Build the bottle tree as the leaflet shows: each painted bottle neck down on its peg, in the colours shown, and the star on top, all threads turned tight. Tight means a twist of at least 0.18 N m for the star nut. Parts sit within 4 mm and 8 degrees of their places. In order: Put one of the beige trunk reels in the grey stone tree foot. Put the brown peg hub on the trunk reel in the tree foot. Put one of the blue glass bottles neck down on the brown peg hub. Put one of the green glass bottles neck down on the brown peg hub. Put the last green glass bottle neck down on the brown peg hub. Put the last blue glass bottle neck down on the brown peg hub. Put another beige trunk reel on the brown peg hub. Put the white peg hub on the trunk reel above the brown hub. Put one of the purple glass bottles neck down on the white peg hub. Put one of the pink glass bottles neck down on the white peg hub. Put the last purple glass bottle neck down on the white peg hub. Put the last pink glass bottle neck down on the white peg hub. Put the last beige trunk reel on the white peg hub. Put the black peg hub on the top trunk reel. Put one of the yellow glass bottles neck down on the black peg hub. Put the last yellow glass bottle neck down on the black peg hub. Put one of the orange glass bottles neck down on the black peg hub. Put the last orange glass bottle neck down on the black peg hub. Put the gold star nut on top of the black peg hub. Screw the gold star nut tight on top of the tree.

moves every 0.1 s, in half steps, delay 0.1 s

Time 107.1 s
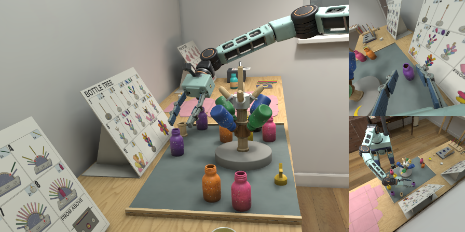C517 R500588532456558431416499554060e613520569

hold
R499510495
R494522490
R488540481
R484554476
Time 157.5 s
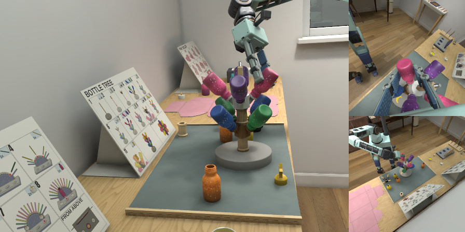C517 R560553502509573432430456443043e636488578

R501498503
hold
hold
hold
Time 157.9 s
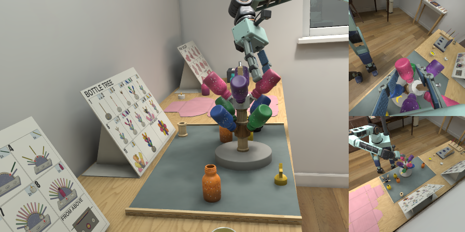C517 R560552502509573432430456443060e636488578

hold
hold
R499490509
R498476522501502498500
R496460546507510492500
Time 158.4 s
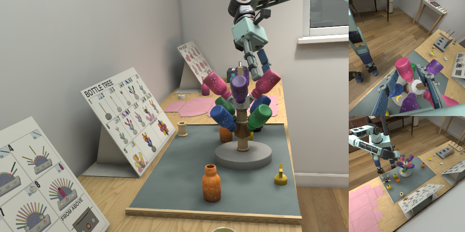C517 R560551504509573432430456443060e636488578

R492448569513520487500
R482448589520534482500
R468458597525548478500
R445480593526558476500
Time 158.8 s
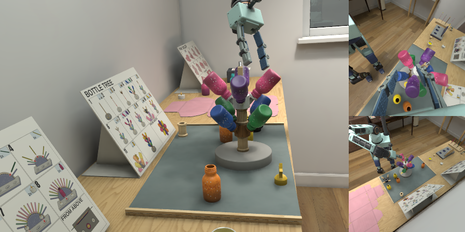C517 R557541520505580440416471455060e640479575

R425508584523564477500
R418532572519566479500e461492472
R419546566520568482497e459500476
R425558565517572482500
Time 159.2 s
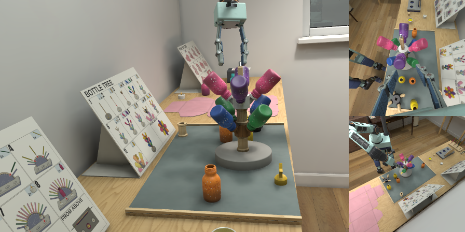C517 R542543538493588454400491497060e635472568

R428564562515574486497
R431568562512576488500
R432572560511578490500
R431574557509576493500
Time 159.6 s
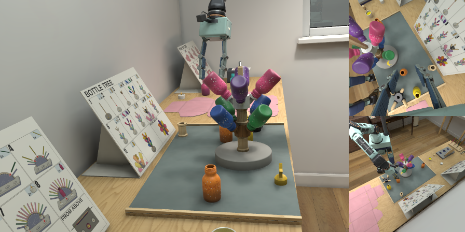C517 R527556551483594469414501550056e625474564

R430576556506574497500
R430580556504574500500
R433582551503572502500
R441586542502560504500
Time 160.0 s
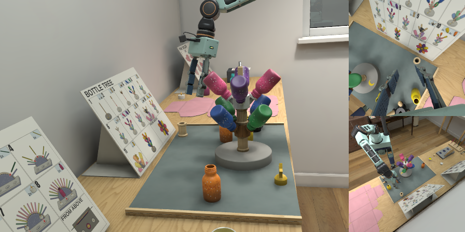C517 R512572564473595485453501588056e615480559

R451584527501544505500
R469568514500524504500
R485544503501510503500
R494522499
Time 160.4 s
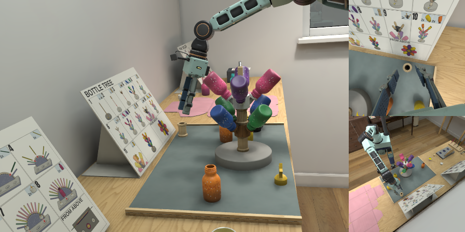C517 R503587569468594493478500598056e607491556

hold
hold
hold
hold
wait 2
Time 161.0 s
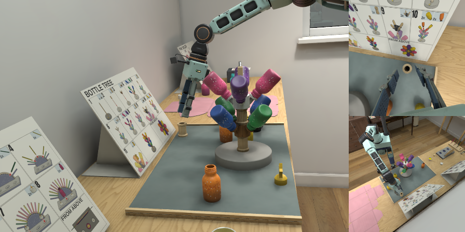C517 R503589569467594494479499598056e606492555

R498514499
R495528497
R490546497
R488552497e487546502
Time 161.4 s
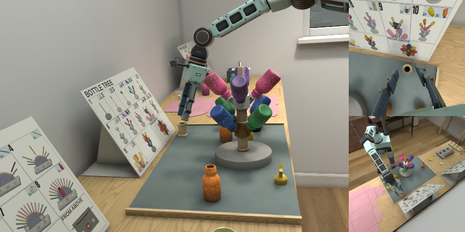C517 R502593569467594493479500598056e605494555

R490544497e492538502
R496528500501500503471e495518501
R497512501
R498506499500500500500
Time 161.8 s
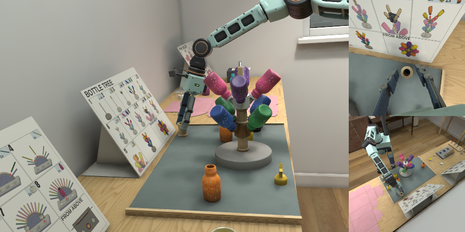C517 R500601568467594494479499598053e603502555

hold
hold
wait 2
R499500502500500500494
hold
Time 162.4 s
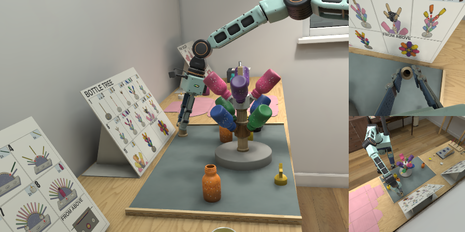C517 R500602568467594493479499598032e602502555

R500500500
hold
R500498500
R500486500
R502470497500502500500
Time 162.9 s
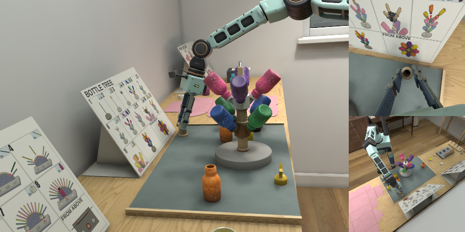C517 R500601568467594493479499598032e602502555

R511444486499508497500
R522422471499516497500
R533410452500524496500
R544410438500532493500
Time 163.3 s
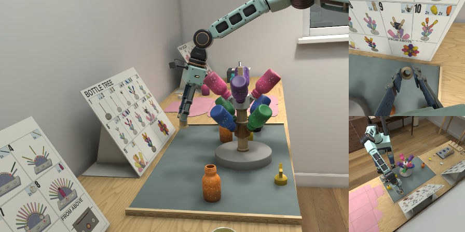C517 R502590565467594496485499599032e605491553

R548410431498536492500
R548414431498536492500
R549414429499538495500
R548416426500538496500
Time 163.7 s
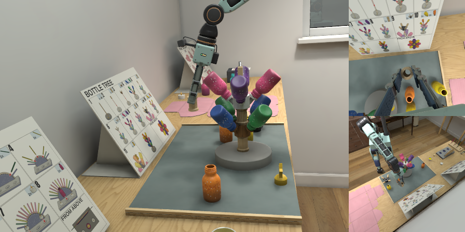C517 R512571551470595503511500599032e612466541

R549416425500540496500e540426428
R549416425500540496500
R550418427501540498500
R551418426501540498500
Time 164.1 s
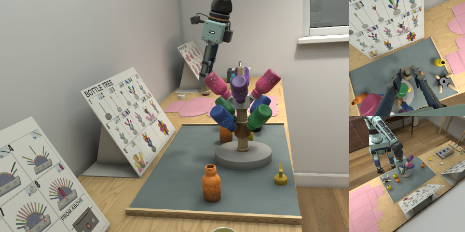C517 R523553536474596512539499592032e621449525

R552418424501540498500
R549422425503540499500
R549422425503540502500
R548426426503538502500
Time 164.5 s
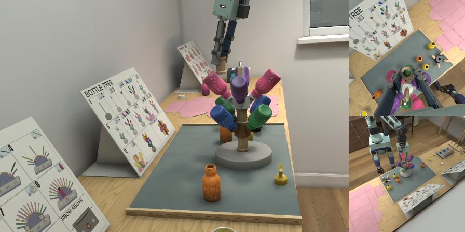C517 R534535520478595521565499576032e632439511

R543440435503536502500
R534464446502528501500
R520494466502516501500
R510514483500508500500
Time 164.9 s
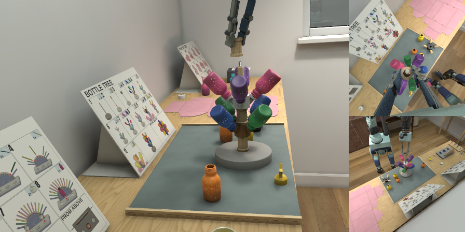C517 R543523506481594529582499557032e640435503

R504516493500504500500
hold
hold
hold
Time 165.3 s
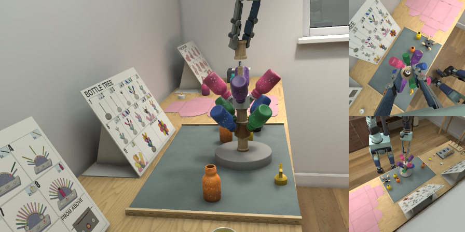C517 R545525504482594530585499553032e640435502

hold
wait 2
R497508501498500499500
R496518502
R496522502
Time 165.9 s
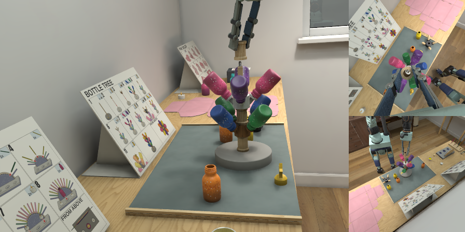C517 R545526504483594529585499553032e639435502

R500520500499500502500
R501518498
R500518500
R500516500
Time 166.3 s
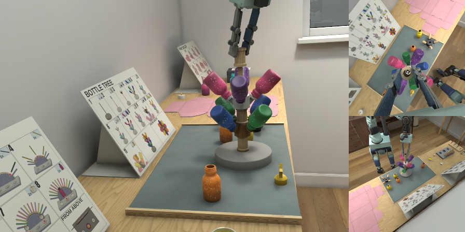C517 R544530504482594529585500553032e638436503

R500512500
R500506500
hold
hold
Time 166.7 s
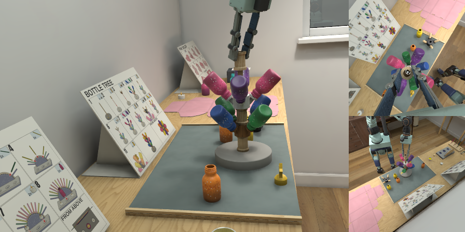C517 R544532504482594529584500553032e637436503

R500512500
R500526500
R500546500
R500560500
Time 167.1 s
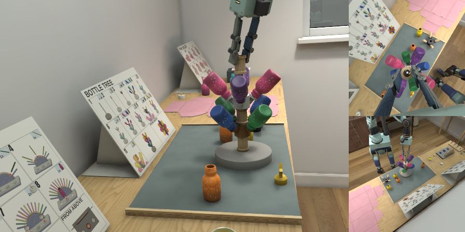C517 R544536504482594529585500553032e636437503

R502562501
R502556501
R500540500
R500524500
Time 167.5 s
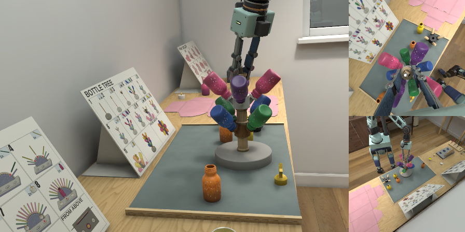C517 R544549504482594529584500554032e631439502

R500510500
hold
hold
R501500498501500498520
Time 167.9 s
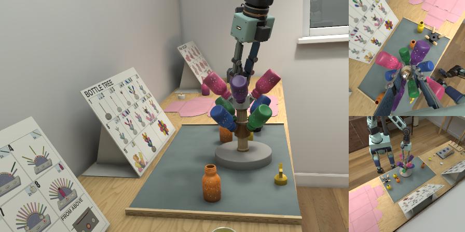C517 R544551504482594529584500554032e630440502

R501498498
hold
hold
hold
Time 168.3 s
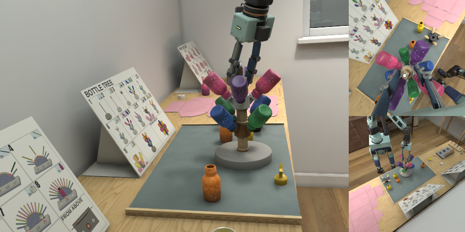C517 R545551504483594529584499554052e630440502

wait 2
R502486497
R502468497498500499500
R497446512496496495500
R490434536494492490500
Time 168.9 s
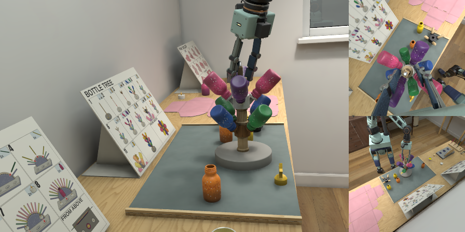C517 R545547503483594529584499554052e631439502

R483442571491488481500e491508543
R483468599487484474507e470522559
R491502618486482473500e460532567
R502532615483480474515
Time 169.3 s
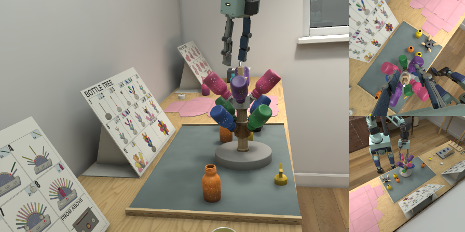C517 R542536517493597521579492561052e630440510

R512556605482480475500
R515572600481480477509
R520582593480480479500
R524584586480482479500
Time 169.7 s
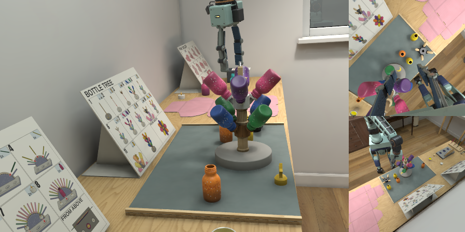C517 R544547540510599508567488573073e620450526

R530584583479482481500
R533584578479480481500
R536588577478480482500
R534588571480482483500
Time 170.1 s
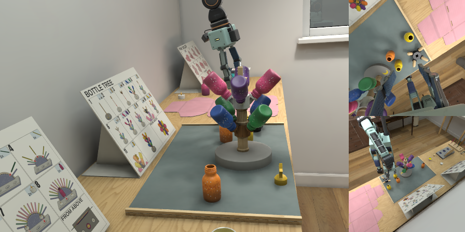C517 R550565559525597493554492584075e612466541

R536588556483484485500
R534584536487488490500
R526564515493494496500
R515540502
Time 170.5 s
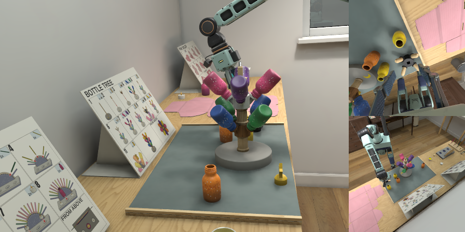C517 R558584571537591483543499590075e607485552

R508518498
hold
hold
hold
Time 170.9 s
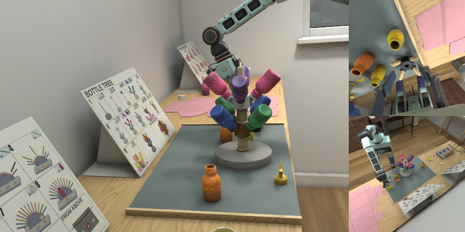C517 R560589571537591483542500591075e607486553

hold
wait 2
R505512496
R511528493
R517542491
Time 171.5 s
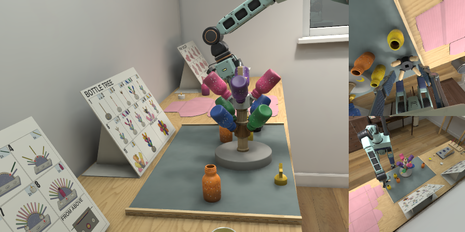C517 R561590571537591483542500591075e607486553

R519550491e505510512
R518542492
R512528495500500500465
R504512498
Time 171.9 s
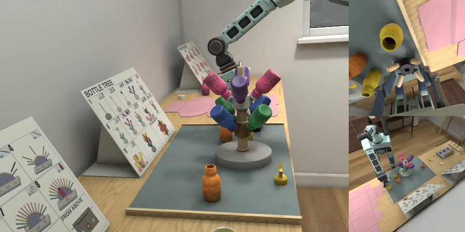C517 R565600569537591483542500591075e608488555

R501506498
hold
hold
hold
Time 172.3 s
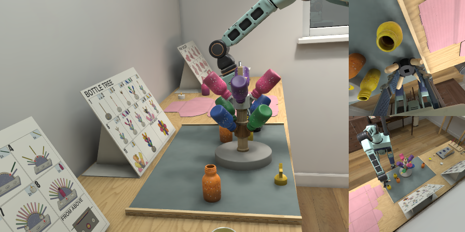C517 R565601568537591483542500591047e608489555

hold
R501504498500500500492
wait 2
R501490498
R499472497500502500500
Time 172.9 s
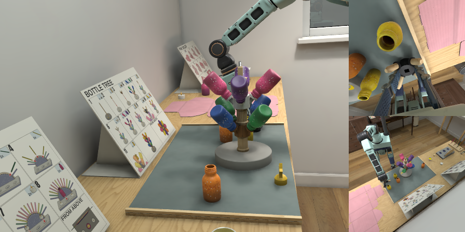C517 R565601568537591483542499591047e608488555

R495442492500508500500
R493416484501514498500
R489398475503522495500
R485392466504530493500
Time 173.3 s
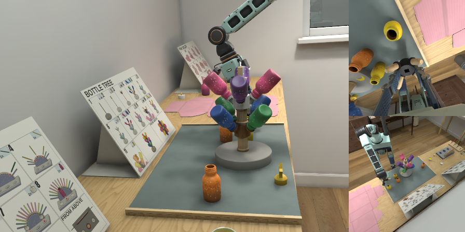C517 R564587566536591481549498587047e610481553

R483390462503534490500
R484392460503534490500
R483390458503536490500
R484394453504538493500
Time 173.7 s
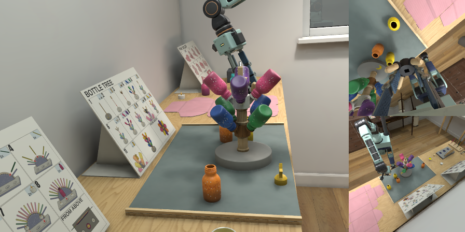C517 R561563557536590475570492571047e612470547

R480398447505540496500
R478398438505542496500e522458471
R480408432505542499500
R478414424505546503500
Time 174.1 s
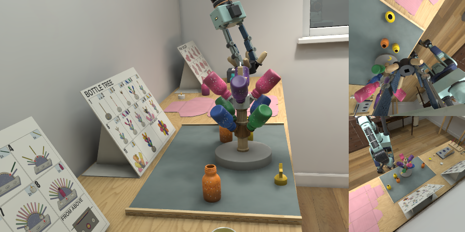C517 R556540545530590469588487546047e616461540

R475426413503548506500
R473436405501550510500
R471450399500550512500
R470460397497552512500
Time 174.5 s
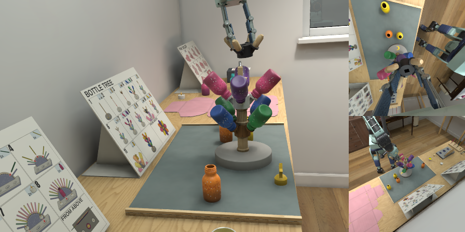C517 R550525526512593464599491511047e624449530

R474478406496546511500
R478494427494536510500
R485512454496522507500
R493522480498510503500
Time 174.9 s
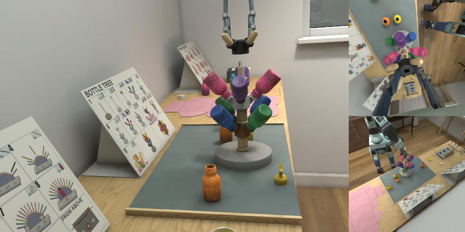C517 R545522507493592461598499480047e634440520

R499518495
hold
hold
R500500500500500500500
hold
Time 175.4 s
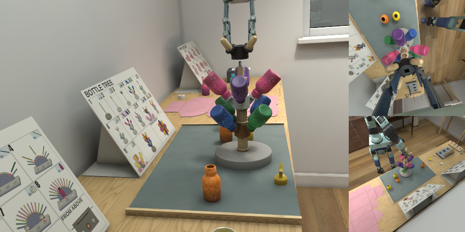C517 R545525506491592461598500478047e635439519

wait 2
R500508500
R498516499
R498522499
R500522500
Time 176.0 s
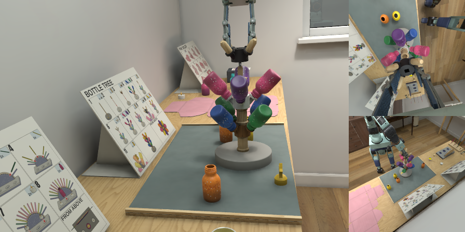C517 R545527506492592461598500478047e634440520

R502520501
R500516500
R500514500
R500512500
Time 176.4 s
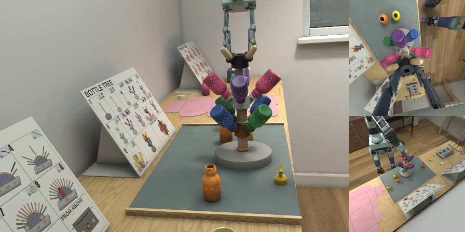C517 R545531506492592461598500478047e633440520

R500508500
hold
hold
hold
R500512500
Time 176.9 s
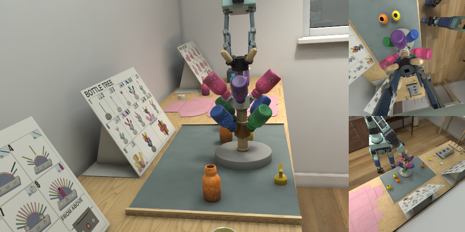C517 R545533506492592461598500478047e633440520

R500526500
R500530500502502501500
R502522501
R502512501
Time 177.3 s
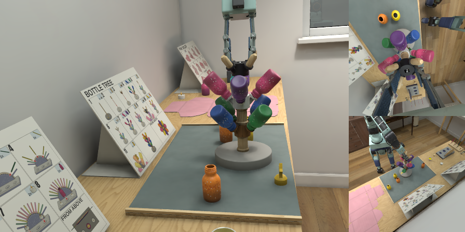C517 R545537506491592461597500478047e632441521

hold
hold
R500500500501500498523
R500498500
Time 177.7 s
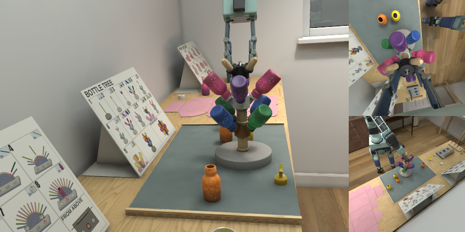C517 R545538506491592462597500477047e632441521

hold
hold
hold
hold
